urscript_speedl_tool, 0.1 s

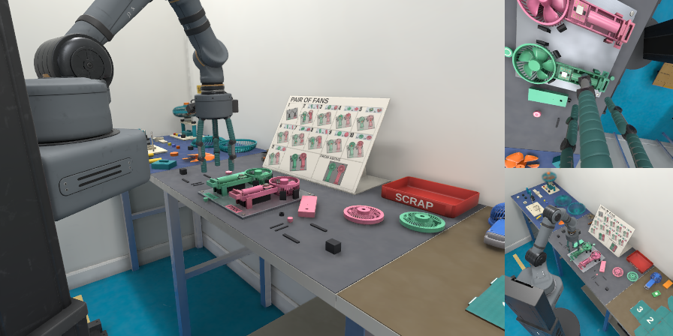R -107 234 896, 0 100 -1, 11 -1 -99, 71. Base. Camera 319, -1 26 96, 100 3 0

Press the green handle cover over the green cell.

speedl(in_tool([0.058, -0.220, 0.021, 0.02, -0.01, 0.94]), a=5)
rq_move(113)
set_base([0.000, 0.000, 0.00])
